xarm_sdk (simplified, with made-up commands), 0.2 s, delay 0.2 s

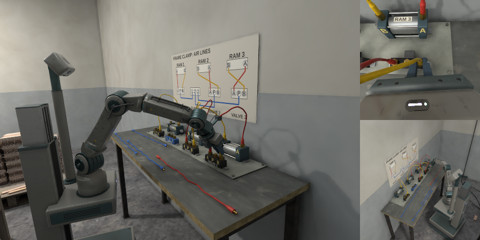R 673 -259 86, 57 20 -80, 34 -94 0, 14. Base. Camera 242 -1088 429, 27 94 -20, 96 -29 -4
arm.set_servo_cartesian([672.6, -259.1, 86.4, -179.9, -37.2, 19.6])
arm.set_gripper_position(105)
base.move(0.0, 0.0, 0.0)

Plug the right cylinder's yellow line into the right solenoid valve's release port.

arm.set_servo_cartesian([673.2, -259.7, 73.8, -179.8, -36.8, 19.6])
arm.set_gripper_position(0)
